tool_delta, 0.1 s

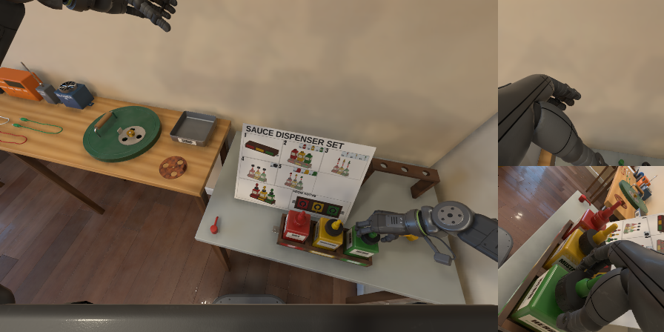R 352 621 188, 1 100 0, -95 1 32, 53, tips 13 6 105, 20 72 105, 5 72 106, -8 33 55, -18 33 50. L -143 157 435, 81 58 7, 11 -2 -99, 81, tips 13 10 103, 18 -89 104, 3 -89 105, -11 -90 102, -24 -88 86. Base. Head 0 55. Camera 768, 0 82 57, 100 0 0

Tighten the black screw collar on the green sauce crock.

R499502498498500463499t500500500i500500500m500500500r500501500l500500500 L500500500 B500500500
